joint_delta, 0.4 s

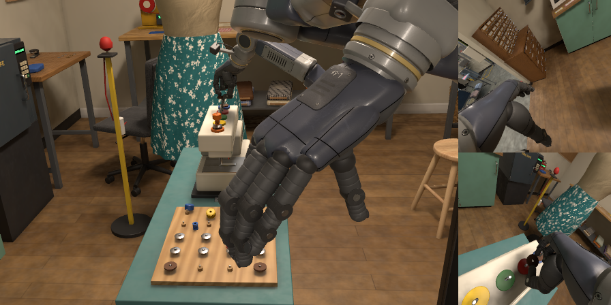R joints 75 45 -39 80 17 -80 32, 444 -619 249, 12 6 -99, 47 -88 0, 14, tips 17 26 107, 18 65 108, 7 45 63, -10 43 56, -22 42 51. L joints -3 105 73 106 -72 -99 -83, 379 469 451, 0 0 -100, -96 -29 0, 96, tips 15 12 123, 21 -106 124, 4 -106 125, -13 -107 122, -28 -104 102. Torso joints 672. Base. Camera 437 805 661, 0 -92 -39, -100 2 -4

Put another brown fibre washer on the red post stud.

R501491499497495511498486t500509497i502489495m500500500r500499499l500500500
